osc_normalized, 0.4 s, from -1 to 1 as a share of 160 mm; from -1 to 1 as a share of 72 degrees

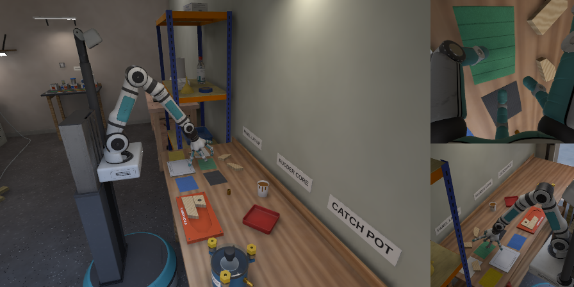R 560 133 77, 43 12 -90, 50 -86 13, 73, tips 0 -44 146, 113 -37 129, 26 36 147, -26 36 147, -112 -37 130. Base. Camera 325 -1250 780, 20 89 -40, 98 -22 -1

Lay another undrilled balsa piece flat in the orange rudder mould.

[0.339, -0.158, -0.019, 0.188, 0.007, -0.403, 0.08, 0.000, 0.000, 0.000, 0.000, 0.000, 0.000, 0.000, 0.000, 0.000, 0.000, 0.000, 0.000, 0.000, 0.000, 0.000, 0.000, 0.000, 0.000]
